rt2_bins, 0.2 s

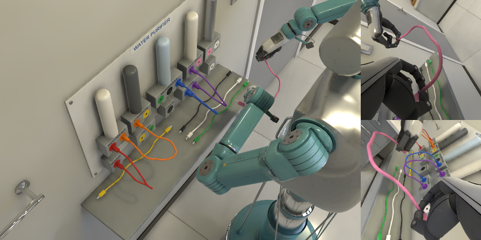R 381 -251 1109, 28 4 -96, 41 90 16, 0, tips 19 37 107, 19 53 109, 7 45 63. L 322 -35 1076, 34 10 -94, -32 95 -2, 0, tips 19 -35 106, 22 -50 108, 7 -45 63. Base. Camera -47 845 2273, 35 -47 -81, -80 -61 0

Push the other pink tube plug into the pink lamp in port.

0 130 127 155 131 124 151 254 128 129 127 128 127 127 128 128 128 131 114 149 131 128 103 255 128 128 128 128 128 128 128 128 128 128 128 128
